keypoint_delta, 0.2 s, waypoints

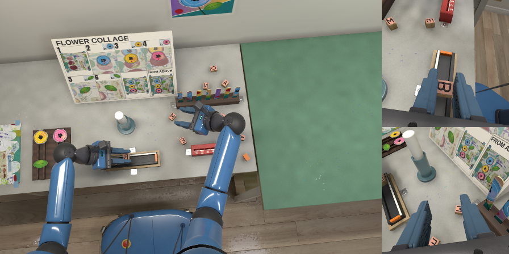R -32 1223 344, -76 59 27, 34 0 94, 44. L -234 1278 209, 77 64 7, 9 -1 -100, 25. Base. Camera 1383, 0 97 24, 100 0 0

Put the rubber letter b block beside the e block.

R501500501 L480516496497501511499500489 B500500500
